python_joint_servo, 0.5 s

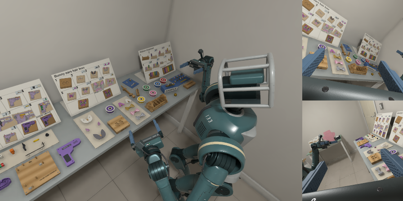R joints 7 43 62 129 -54 89 -3, 283 -323 363, 57 82 -7, 80 -57 -18, 110. L joints 12 38 22 135 -84 66 5, 400 202 302, 57 -82 -7, -74 -55 39, 110. Torso joints 326. Base. Camera 284 650 894, 16 -73 -67, -94 -31 11
right.servo_j([0.125, 0.755, 1.087, 2.254, -0.950, 1.557, -0.059])
right.gripper.move(0.110)
left.servo_j([0.204, 0.665, 0.385, 2.352, -1.463, 1.148, 0.094])
left.gripper.move(0.110)
torso.move(0.326)
base.move(0.000, 0.000, 0.000)

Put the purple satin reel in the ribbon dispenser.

right.servo_j([0.125, 0.754, 1.087, 2.254, -0.951, 1.557, -0.059])
left.servo_j([0.206, 0.665, 0.383, 2.351, -1.464, 1.147, 0.094])
base.move(0.008, -0.008, 0.042)
